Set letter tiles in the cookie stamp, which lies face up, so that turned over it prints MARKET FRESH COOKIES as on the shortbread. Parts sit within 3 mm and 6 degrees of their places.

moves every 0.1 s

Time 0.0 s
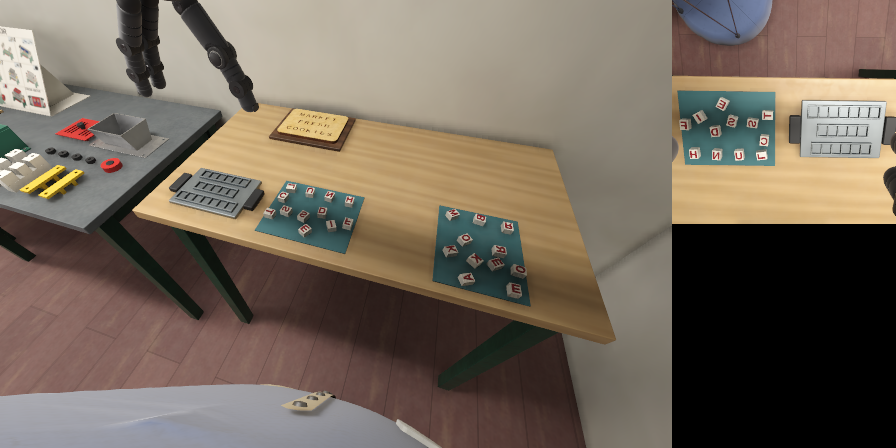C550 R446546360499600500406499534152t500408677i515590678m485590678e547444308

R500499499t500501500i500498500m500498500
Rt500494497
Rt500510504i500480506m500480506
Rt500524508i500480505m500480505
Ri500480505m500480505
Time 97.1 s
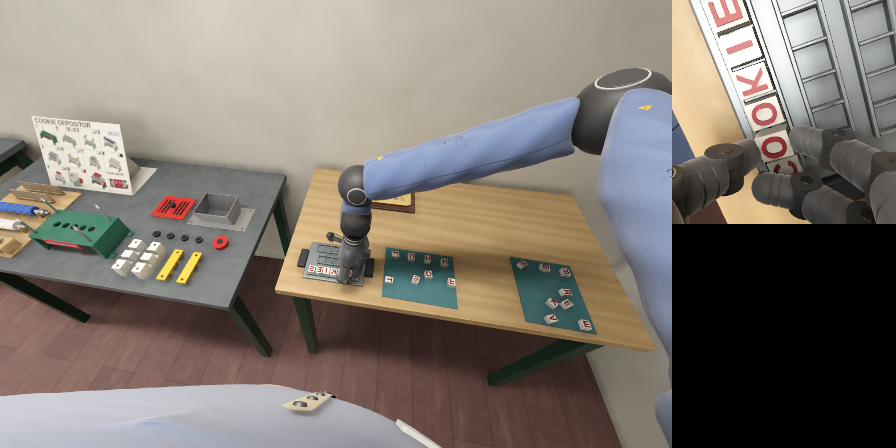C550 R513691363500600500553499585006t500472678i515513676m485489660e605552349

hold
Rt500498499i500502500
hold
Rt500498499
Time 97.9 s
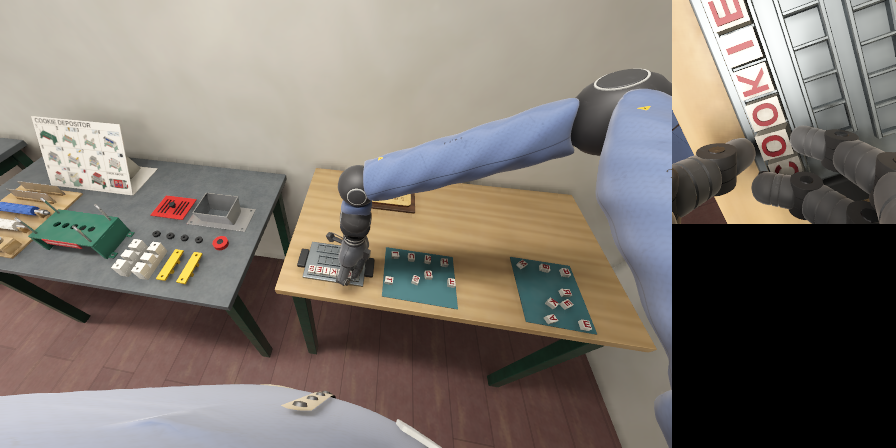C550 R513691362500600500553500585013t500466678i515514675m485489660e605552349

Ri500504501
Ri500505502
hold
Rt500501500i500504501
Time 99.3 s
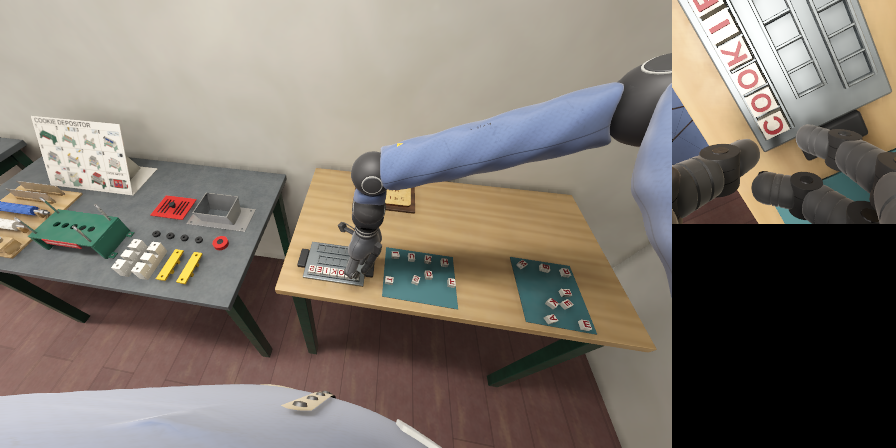C550 R522680361501600500568499574011t500470676i515518678m485489660e615545344

R558493493500533500500
R564497493500536500500
R565498493500536499500e559500461
R564499492500536499500e555499459
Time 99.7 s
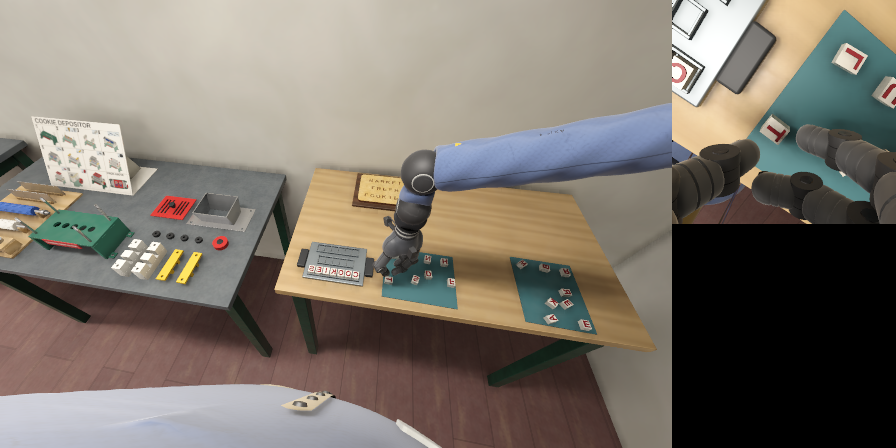C550 R544679359500600500592500538011t500470676i515518678m485489660e639545330

R564499492500537499500
R564501492500537499500
R564504493500536499500
R557508493500532499500
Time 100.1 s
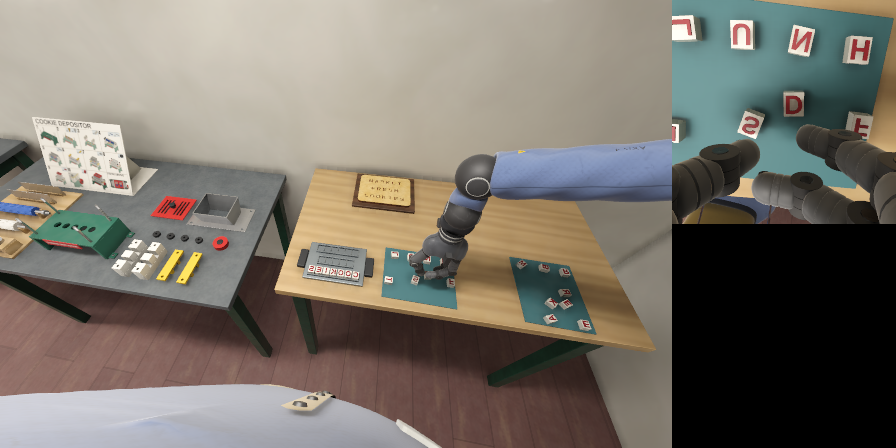C550 R575680356500600500598500480011t500470676i515518678m485489660e660547311

R547512494500527499500e529510466
R533513496500519499500e520508477
R520512499501512499500e511508486
R508509498500506499500
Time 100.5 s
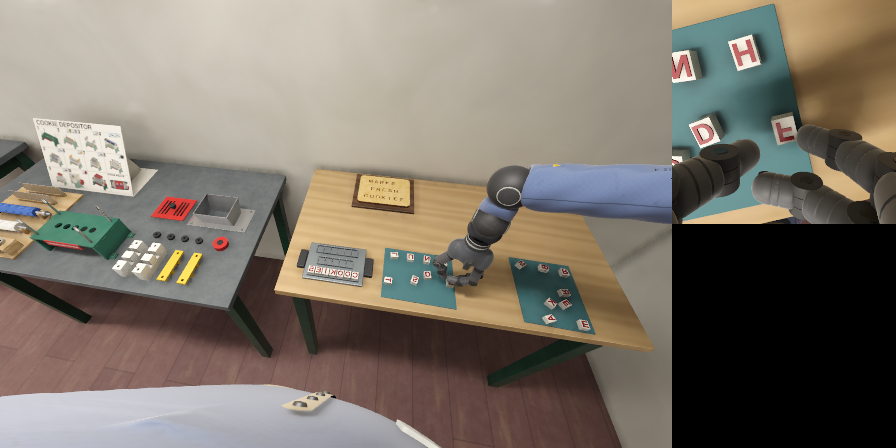C550 R590686354500600500587499451011t500470676i515518678m485489660e668551300

hold
hold
R499499499
hold
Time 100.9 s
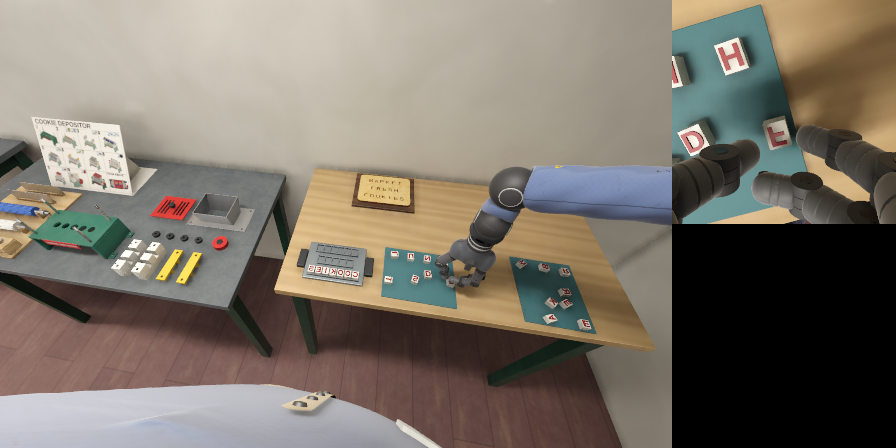C550 R592686354501600500586499450011t500470676i515518678m485489660e669551300

R499503499
R498510498
R497513498
R498513499
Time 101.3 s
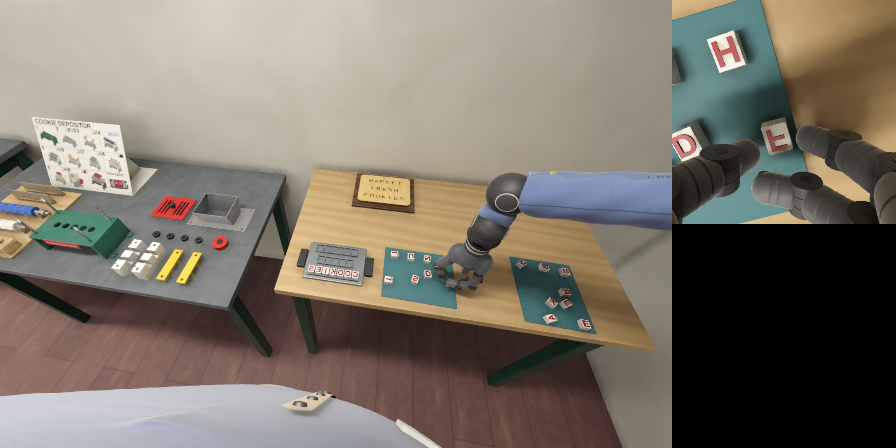C550 R591691354501600499586499450011t500470676i515518678m485489660e668554300

R499509500
R499507499
hold
hold
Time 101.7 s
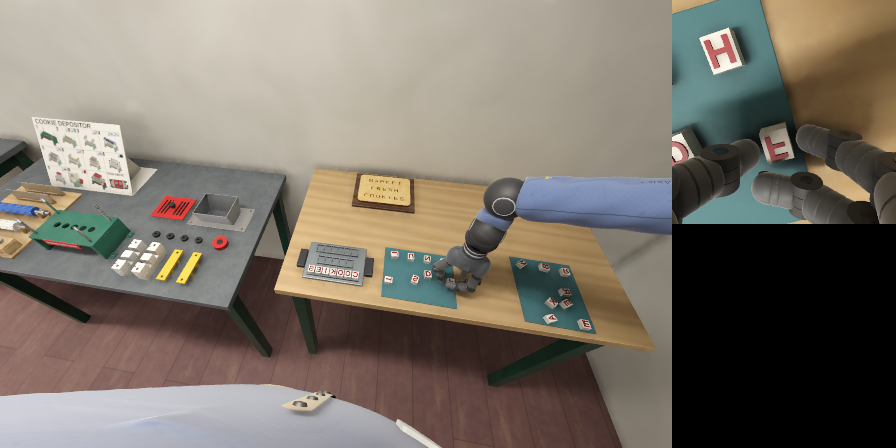C550 R591694354501600499586499450011t500470676i515518678m485489660e668556301

hold
Rt500503501i500498500
Rt500502501i500496499
Rt500502501i500496499
R499500499t500503500i500496499
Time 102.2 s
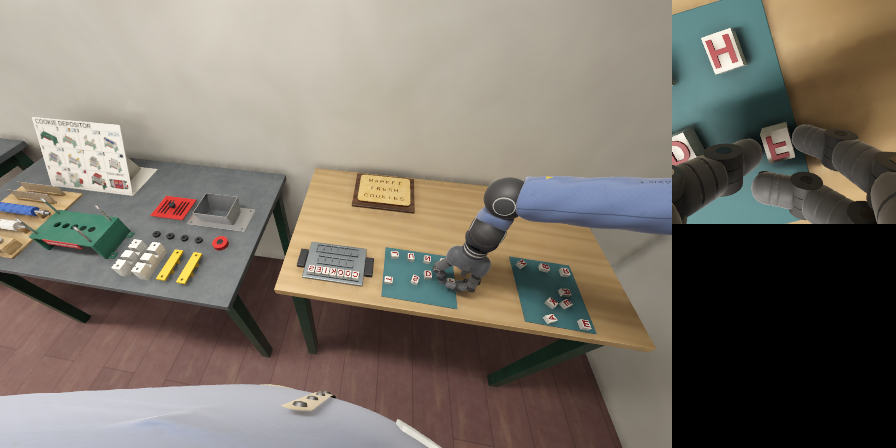C550 R591693354501600500586499450008t500472677i515515678m485489660e668556301

Rt500504500i500496499
Rt500505499i500496499
Ri500496499
Ri500496499
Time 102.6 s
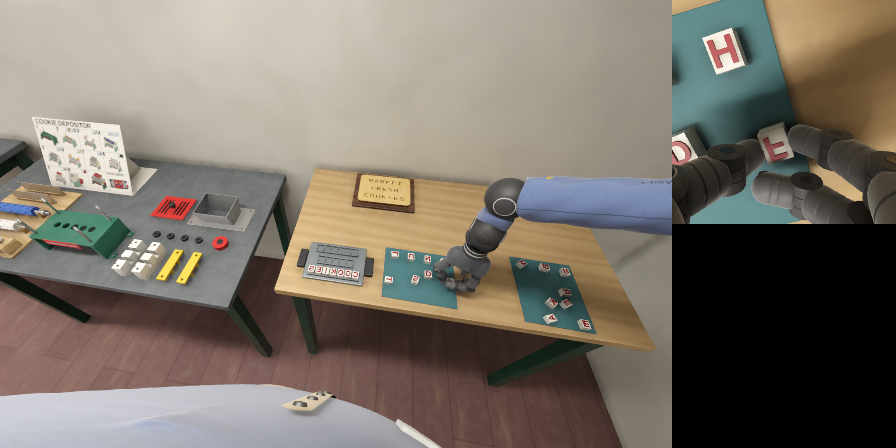C550 R591693354501600500586499450004t500474677i515512677m485489660e668556300

hold
Ri500496498
Ri500495498
hold
